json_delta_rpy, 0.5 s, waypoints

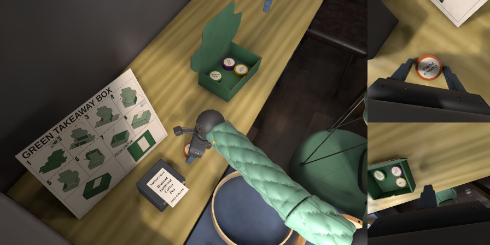R 670 -74 222, 0 0 -100, -28 -96 0, 0. L 740 535 18, 25 3 -97, 14 -99 0, 78. Camera 575 997 976, 21 -49 -84, -92 -39 0

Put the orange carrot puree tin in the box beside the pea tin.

{"right": {"position": {"x": 0.1, "y": 0.1, "z": -0.2}}, "left": {"position": {"x": 0.6, "y": -0.1, "z": 0.5}, "grip": 0.44}}
